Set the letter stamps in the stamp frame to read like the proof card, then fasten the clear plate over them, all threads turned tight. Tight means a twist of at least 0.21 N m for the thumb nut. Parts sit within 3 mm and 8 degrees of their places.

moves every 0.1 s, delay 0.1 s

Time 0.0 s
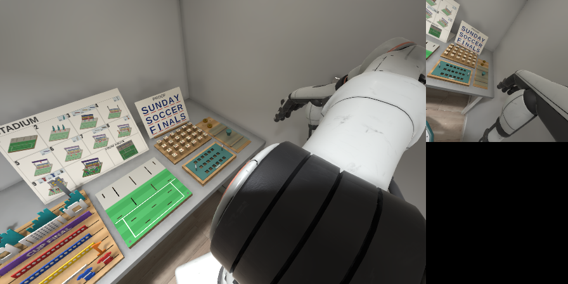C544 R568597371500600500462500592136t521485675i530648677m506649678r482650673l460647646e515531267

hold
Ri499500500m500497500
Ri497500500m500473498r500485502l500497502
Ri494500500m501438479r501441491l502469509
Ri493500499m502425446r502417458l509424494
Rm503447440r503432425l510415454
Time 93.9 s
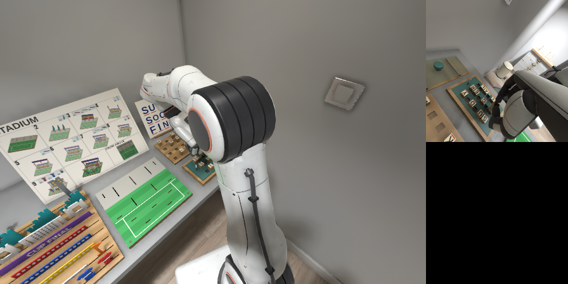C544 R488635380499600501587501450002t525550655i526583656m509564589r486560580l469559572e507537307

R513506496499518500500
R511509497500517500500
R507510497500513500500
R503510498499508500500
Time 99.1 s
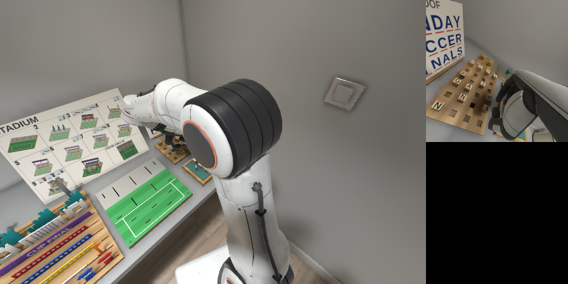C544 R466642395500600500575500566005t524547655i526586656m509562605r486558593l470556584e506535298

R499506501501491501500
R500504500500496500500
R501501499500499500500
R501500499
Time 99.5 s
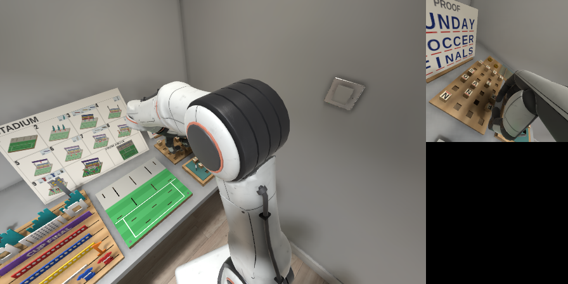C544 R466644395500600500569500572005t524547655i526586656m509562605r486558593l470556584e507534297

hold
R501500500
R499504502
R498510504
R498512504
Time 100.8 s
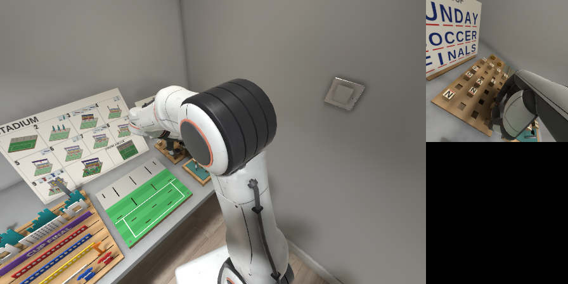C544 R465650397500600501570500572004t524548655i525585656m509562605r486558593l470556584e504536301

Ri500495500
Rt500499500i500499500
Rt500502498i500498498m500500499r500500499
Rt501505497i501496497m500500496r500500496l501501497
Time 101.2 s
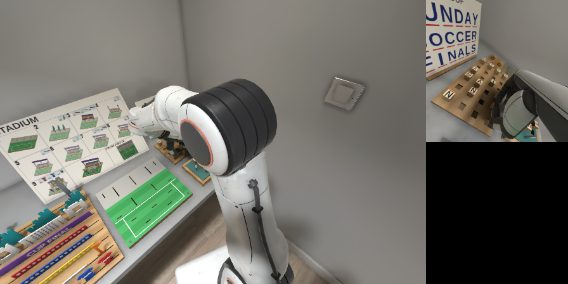C544 R465650397500600501570500572001t524549655i526583657m509562605r486558593l470556584e504536301

Rt501506497i501495498m500500495l501501496
R501498500m500500495r500500496
R501495500t501507497m500500495r500500496l501501497
R501487499500502500500m500500496r500500496l501501497
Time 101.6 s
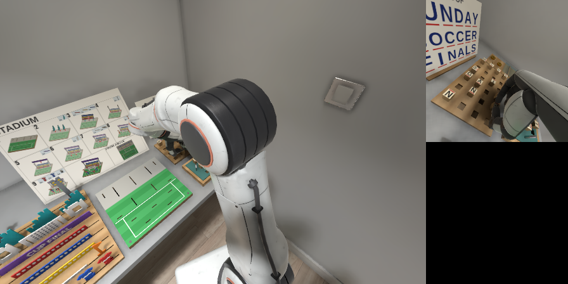C544 R465650397500600501570500572001t524549655i526583657m509562599r486558589l470557580e505535300

R502479499500504500500m500500496r500501496l500501497
R504475497500509500500m500500496r499501496l500500497
R506475494499515500500m500500496r499501496l500501497
R508479490499518500500i501494497m500500496r499501496l500501497
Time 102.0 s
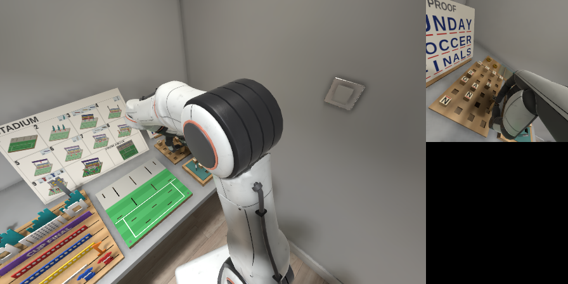C544 R466641396499600501577500564001t525550655i526583657m509562594r486558584l470558576e506535299

R510484489500518500500
R512489488500518500500m500502498r500502498l500501498
R513492487499518499500
R513494487499519499500
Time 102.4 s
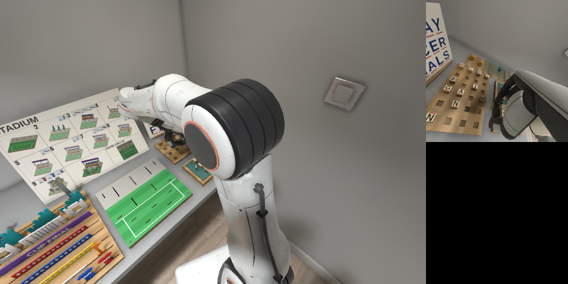C544 R470635391499600501591501541002t525550655i526583657m509563590r486560580l469559573e506535299

R513496487499519500500
R514498486499519500500
R514498486499519499500
R514499486499518499500
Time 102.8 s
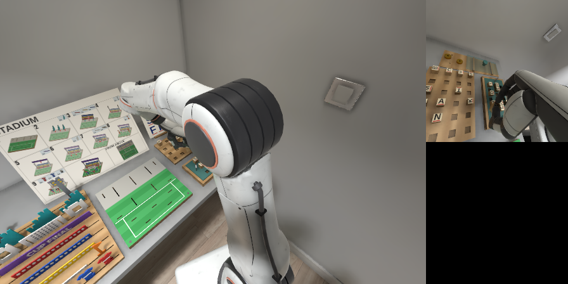C544 R475633386499600501599501514002t525550655i526583657m509564590r486560580l469560573e506535300

R514500486499518500500
R514501486499519500500
R514501486499519499500
R514501486499518499500
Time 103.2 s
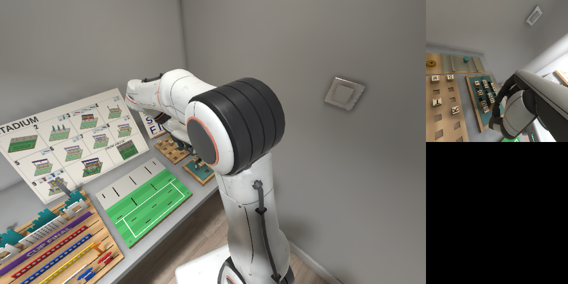C544 R481633380499600501599501486002t525550655i526583657m509564590r486560580l469560573e507535301

R514501486500518500500
R513501486500519500500
R513502486499519500500
R512504487499518500500
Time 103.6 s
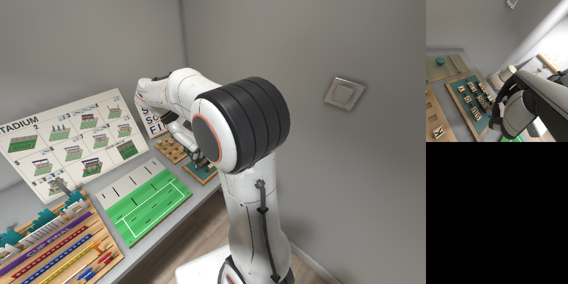C544 R486634374499600501591501459002t525550655i526583657m509564590r486560580l469560573e509535301

R512505488499518500500
R510507490499518500500
R508508492499517500500
R506510494500513500500
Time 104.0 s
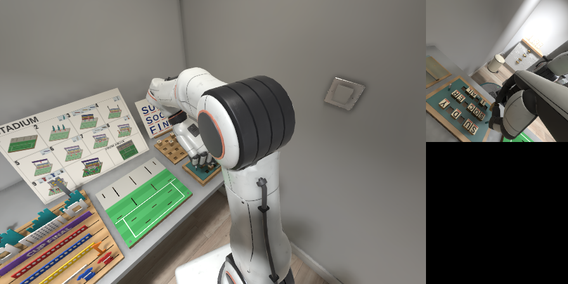C544 R490636370499600501579501439002t525550655i526583657m509564590r486560580l469560573e510535302

R503510497500508500500
R502506498499504500500
hold
hold
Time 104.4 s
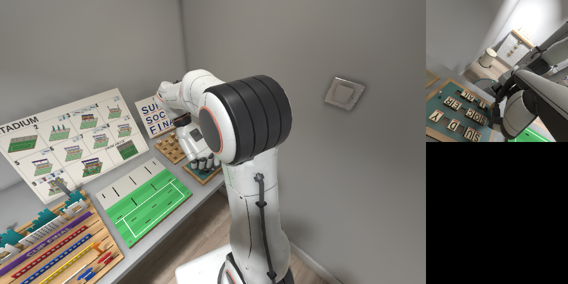C544 R492640368500600500569500428002t525550655i526583657m509564590r486560580l469560573e510536304

R500499500
R501500500
R503503502
R506507505501500500500
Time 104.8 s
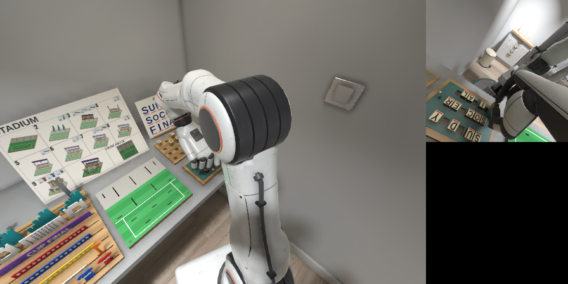C544 R492641368500600500569500428002t525550655i526583657m509564590r486560580l469560573e510536305

R505510504
R503510501
R501508500
R501506500
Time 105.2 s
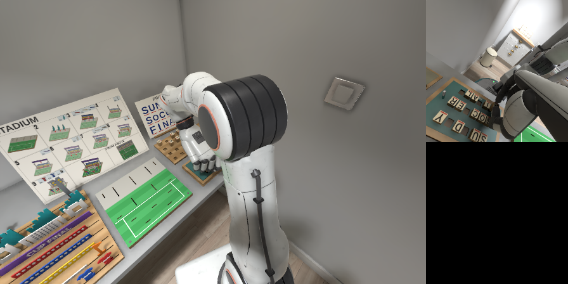C544 R493645370500600501569500428002t525550655i526583657m509564590r486560580l469560573e509536307

R501504500
R501503500
R500501499
hold
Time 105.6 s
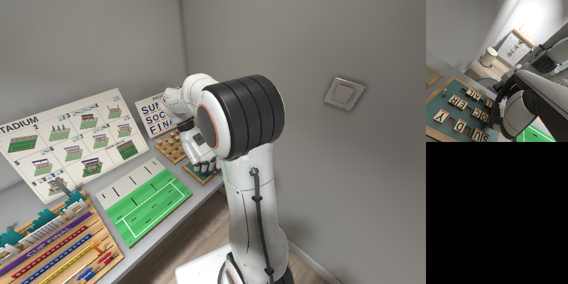C544 R494647370500600501569501428002t525550655i526583657m509564590r486560580l469560573e509537307

hold
hold
R500503500
R500505499
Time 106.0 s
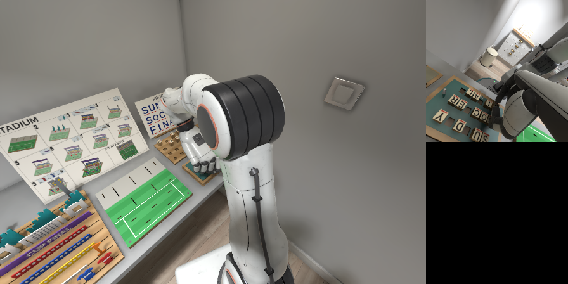C544 R493647370500600501569501428002t525550655i526583657m509564590r486560580l469560573e509537307

R500505499
R500503499t500505498i500496498m500500499
Rt500502499i500498499
Rt500499500i500501500m500500501
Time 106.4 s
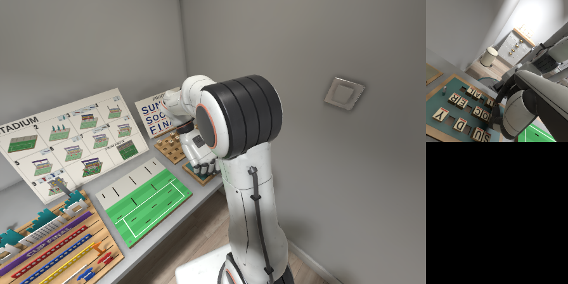C544 R493649370500600501569501428002t524549655i525583657m509564589r486560580l469560573e509537308

Rt500498500m500500501
Ri500502500
Rt500498500
R501498500
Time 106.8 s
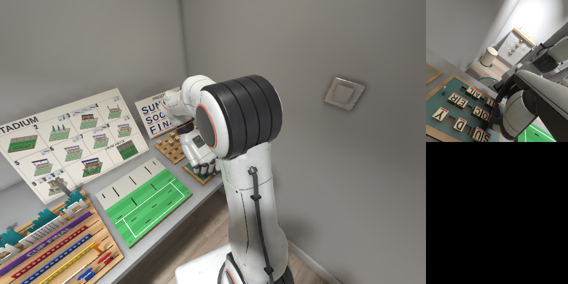C544 R493649370500600501569501428005t524548655i526585657m509564590r486560580l469560573e509537308

R501489500
R500480500500499500500i500501500m500499504r500499502l500499502
R496479503500492500500m500499508r500498506l501497507
R491485506500486500500m500498510r500499505l500498504
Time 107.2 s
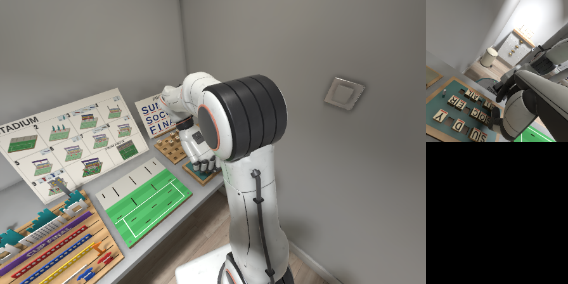C544 R493643370499600501571501429006t524547655i526585657m509563593r486559581l469559574e509536306

R485491510500483499500t500501500m500500508r500498509l501497505
R481494514500481499500m500499505l501498504
R478496516500481500500m500500503r500499506l502498504
R478497516500482500500m500500503l501500503
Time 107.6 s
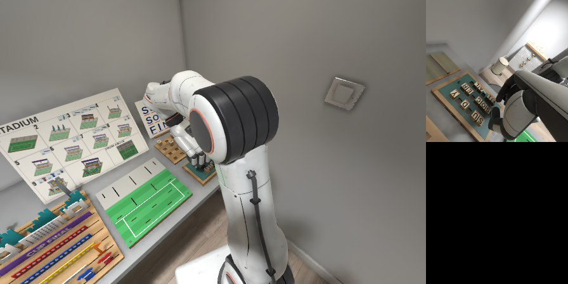C544 R484640376500600500589500454004t524548655i526586657m509561603r486557592l470555582e505537306

R477497517501482500500r500500502
R475498518501481500500l500501502
R474498518501481501500
R475499518501481501500m500500501
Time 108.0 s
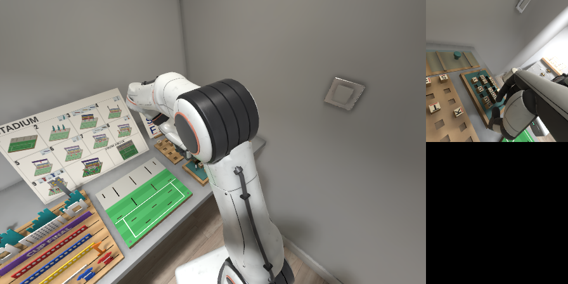C544 R473639384500600500598500480005t524548655i526586657m509562605r486557594l470555584e500540309

R475499519501482501500
R474499519501482501500
R474499519501481501500
R475499518501481501500
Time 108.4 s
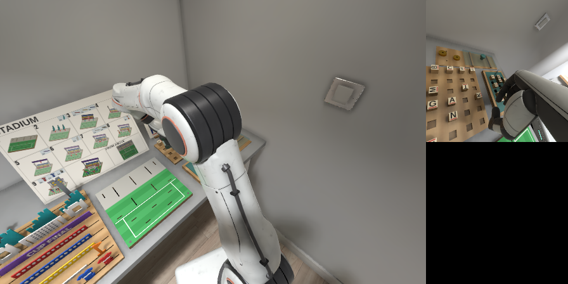C544 R462639392500600500600500508004t524548655i526586657m509561605r486557594l470556584e495542311

R475500518501481501500
R475500518501482501500
R476500518501482501500
R476500518501481501500
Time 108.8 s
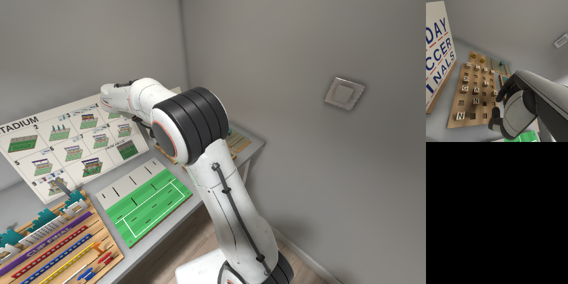C544 R451639400501600500593500536004t524548655i526586657m509561605r486557594l470556584e490545313

R477501516501481501500
R479503515501482501500
R482505514501482501500
R485506512501483501500
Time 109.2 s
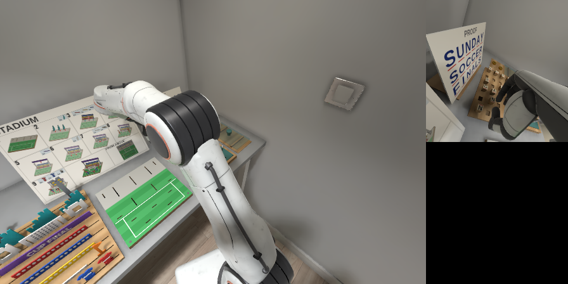C544 R441641407501600500580499560004t524548655i526586657m509561605r486557594l470556584e488547314

R490507508501486501500
R496507503501490502500
hold
hold
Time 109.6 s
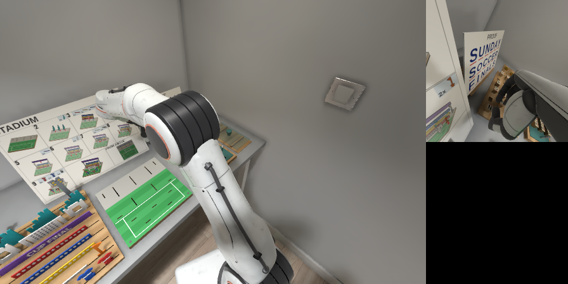C544 R438644409500600500570500572004t524548655i526586657m509561605r486557594l470556584e488547313

hold
R501499500500500500500
hold
hold
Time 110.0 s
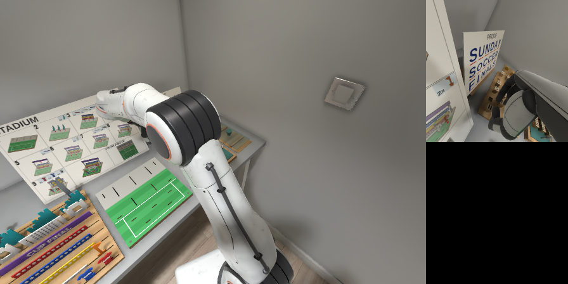C544 R438644409500600500570500572004t524548655i526586657m509561605r486557594l470556584e488546313

hold
hold
R502499500
R503499500
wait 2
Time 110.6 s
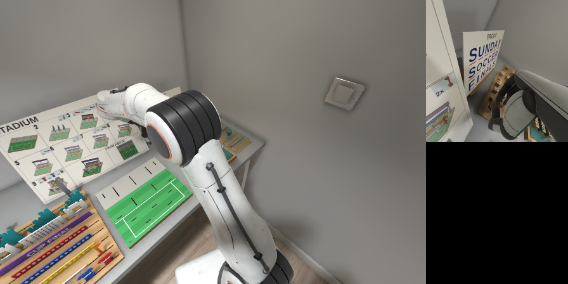C544 R438644410500600500570500572004t524548655i526586657m509561605r486557594l470556584e489546313

hold
R498504502
R496510504
R497513503
R500511501
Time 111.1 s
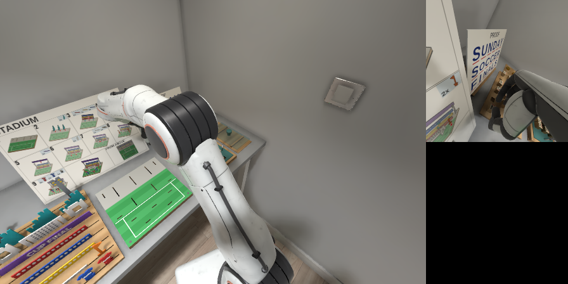C544 R437648411500600500570500572004t524548655i526586657m509561605r486557594l470556584e487548315

R501507500
R501504499
R501502499
hold
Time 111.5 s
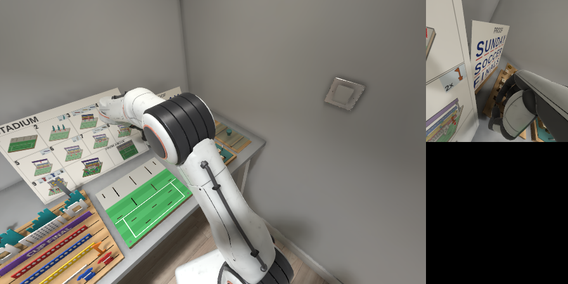C544 R437650411500600500570500572004t524548655i526586657m509561605r486557594l470556584e486549315

hold
Rt500503500i500497500
Rt500505500i500495500
Ri500495500
Rt500499500i500499500
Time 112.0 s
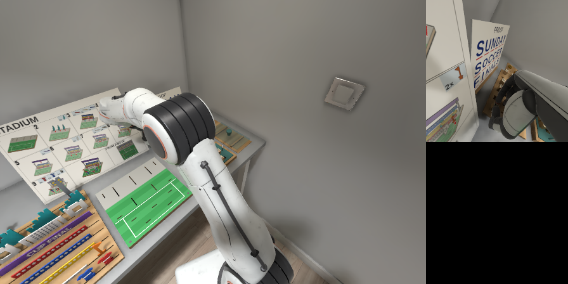C544 R437650411500600500570500572001t524550655i525584657m509561605r486557594l470556584e486549315

Rt500501498i500497498m500500499r500500499
Rt501504497i501495497m500500496r500500496l500501497
Rt501506497i501494497m500499495l501500496
R501497500i501495497m500500495r500500496l501501496
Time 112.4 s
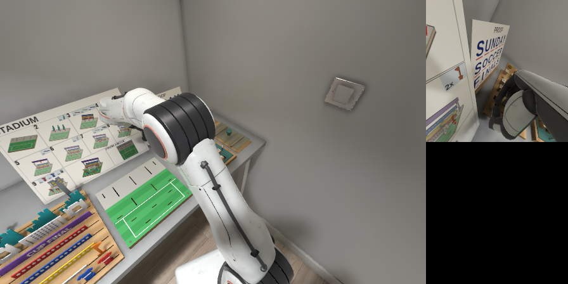C544 R437650411500600500570500572001t524549655i525583657m509561603r486557591l470556582e486549315

R501494500t501507497i501494497m500500495r500500496l501501496
R501486499m500500495r500500496
R503479498500503500500m500500496r500501496l500501497
R508475496500510500500m500500496r500501496l500501497
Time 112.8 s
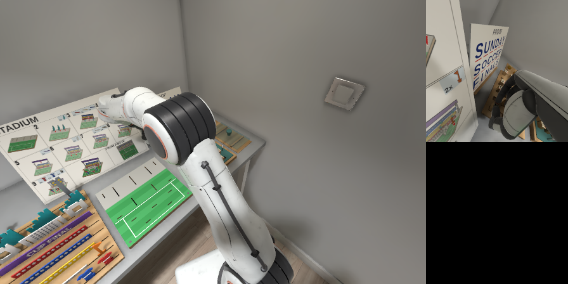C544 R437646411500600500570500571001t525549655i526583657m509561596r486557586l470557578e487548314

R513474494500515500500m500500496r499501496l500501497
R519479491500518500500
R523484488500518500500m500501497r499501497l500501497
R526489487499518500500
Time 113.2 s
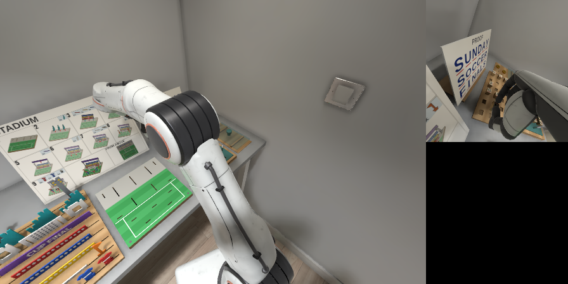C544 R443637408500600501584500554001t525549655i525583657m509561592r486558582l469558574e489546313

R527492486499519500500
R528495486499519500500m500502499r500502499l500500499
R529496485499519499500
R531497485499519499500
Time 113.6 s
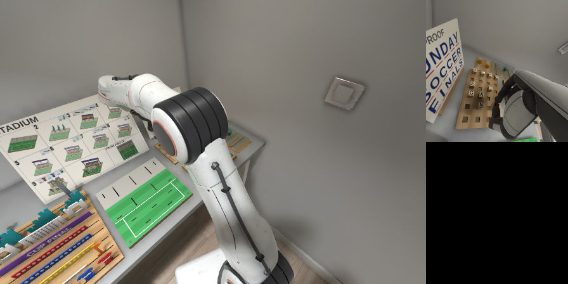C544 R454634402499600501596501529002t525549655i525583657m509563589r486559580l469559572e493544312

R530498484499519499500
R530499484499519499500
R531500484499519499500
R531500484499519500500
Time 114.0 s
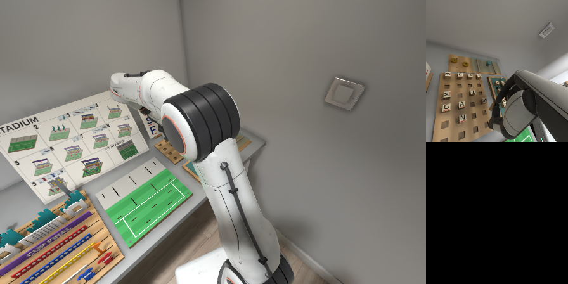C544 R466633396499600501600501501003t525549655i525583657m509564589r486560579l469559572e497542311

R530500484499519500500
R530500485499519499500
R530502485499519499500
R529502485499519499500
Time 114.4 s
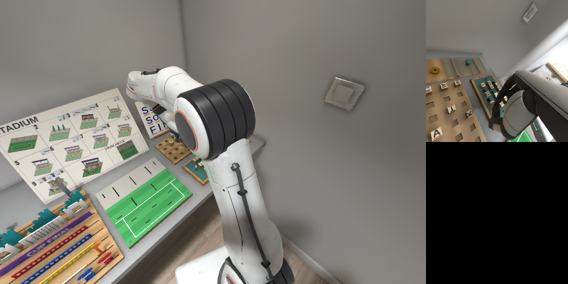C544 R479633389499600501596501473003t525549655i525583657m509564589r486560579l469559572e503540310

R529502485499519500500
R527504485499518500500
R525505487499518500500
R522507489499518499500
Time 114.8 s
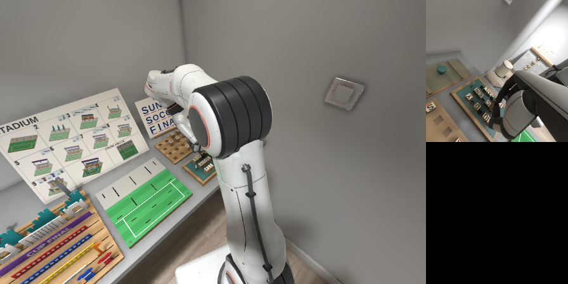C544 R490635383499600501585501448003t525549655i525583657m509564589r486560579l469559572e508538309

R518508490499518499500
R511510493500513500500
R506510497500508500500
R503506498499504500500
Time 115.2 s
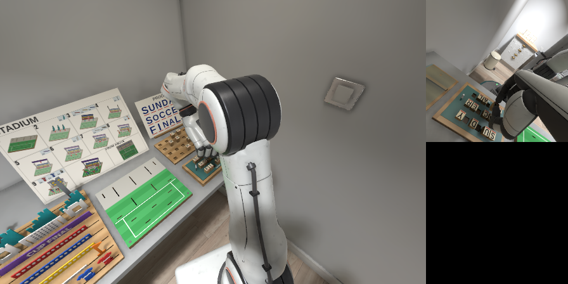C544 R497639380499600501571501430003t525549655i525583657m509564589r486560579l469559572e509538311

hold
R500499499500500500500
hold
R501499499
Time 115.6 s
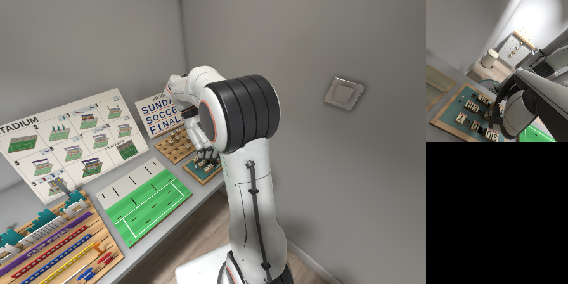C544 R497640380500600500570500428003t525549655i525583657m509564589r486560579l469559572e509538312

R506500497
R510501494
R509504494
R506506496
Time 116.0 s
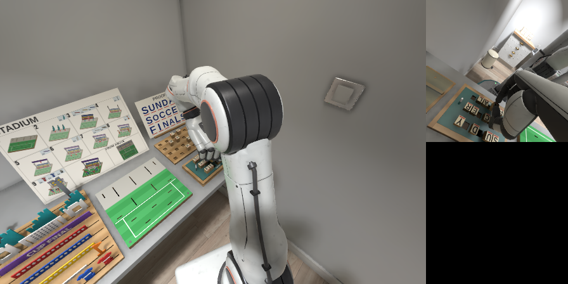C544 R499641378499600500570501428003t525549655i525583657m509564589r486560579l469559572e511538310

R504509498
R503510498
R502509498
R501505499
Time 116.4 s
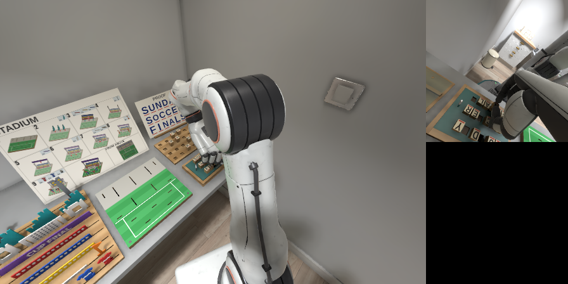C544 R501645377500600500570500428003t525549655i525583657m509564589r486560579l469559572e511538311

R500503500
R500503500
hold
R501500499
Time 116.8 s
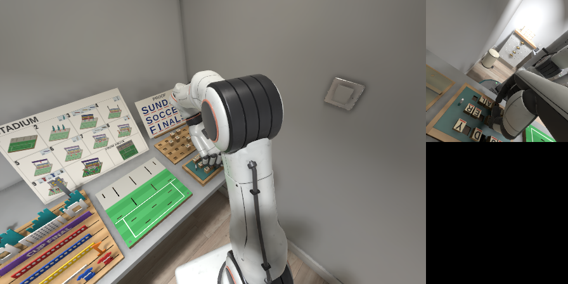C544 R501647378500600500570500428003t525549655i525583657m509564589r486560579l469559572e510538311

hold
hold
hold
hold
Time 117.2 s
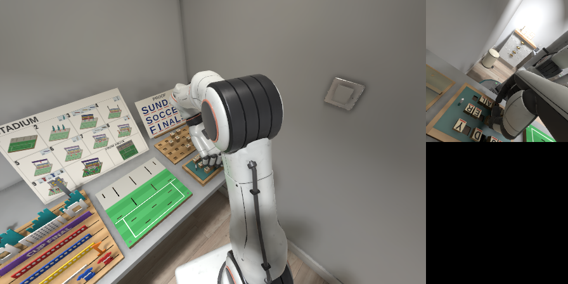C544 R501647378500600500570500428003t525549655i525583657m509564589r486560579l469559572e510538311

hold
R500500499
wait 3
R500502499
R500505499
R500505498
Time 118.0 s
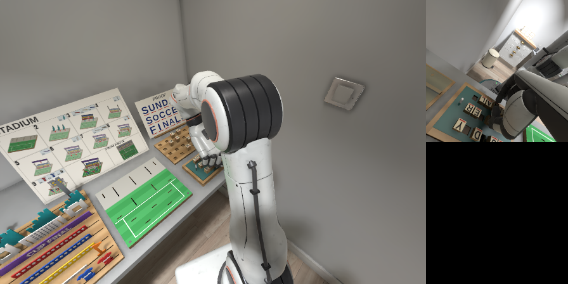C544 R501648377500600500570500428003t525549655i525583657m509564589r486560579l469559572e510538312

R500503498t500505498i501496498r500501500
Rt500502499i500499499
R501500499t500499500i500501500r500499500
Rt500498500r500499500
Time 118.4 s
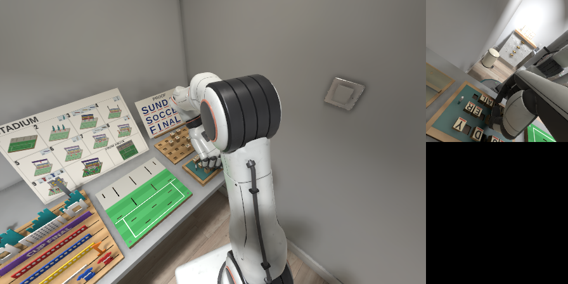C544 R500649377500600500570500428003t525549655i525583657m509564589r486560580l469559572e510538312

Ri500502500
hold
R500498500
R500489500t500498500
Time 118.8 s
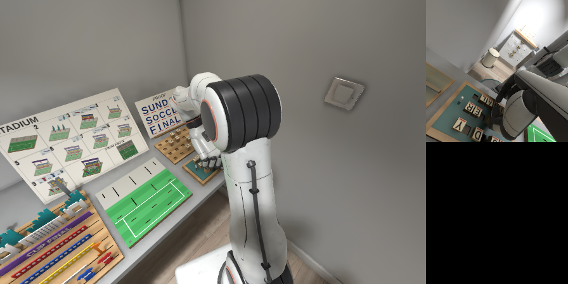C544 R500649377500600500570501428005t525548654i525585657m509564589r486559580l469559572e510538312

R500479500500499499500t500499500m500499503r500499502l500499502
R500479503500493499500m500499508r500499506l501498505
R499485507500486500500t500501500m500499508r500499505l501498508
R499491512500482500500m500500509r500499509
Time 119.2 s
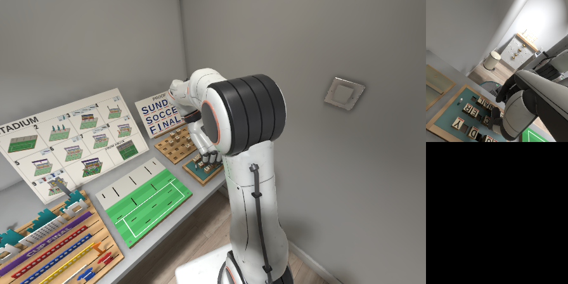C544 R500641379500600500577500436005t525547654i525585657m509563596r486558585l469557577e510537309

R498494515500481500500m500500503
R497496517500482500500m499500503r500499506l500500502
R497497519501482500500m499500503l500500502
R497497520501482500500r500500502l500500502
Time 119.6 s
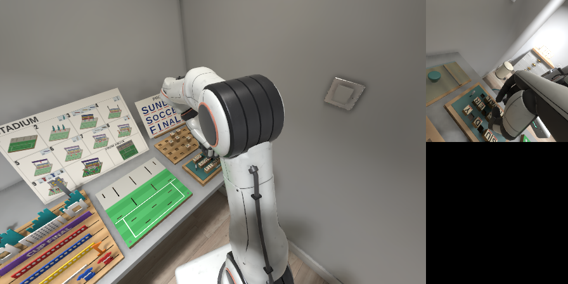C544 R499640386500600500592500460005t525548654i525585657m509562602r486557592l469557581e509537308

R496497520501481500500m500500503l501500502
R497498521501481500500
R497499521501481500500m500500502l501499501
R497499521501482500500l500499501
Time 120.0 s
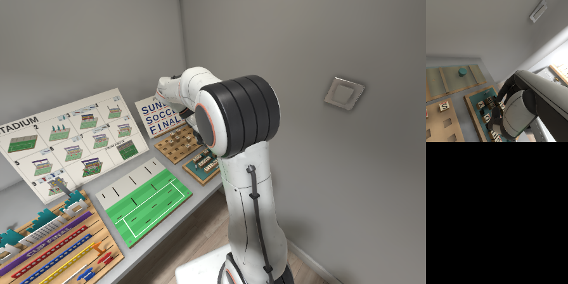C544 R497639396500600500599500487005t525548654i526586657m509562604r486557593l470556583e508538309

R496499521501482500500m500500501l500499501
R496499521501482500500
R497499521501481500500
R497499521501481500500
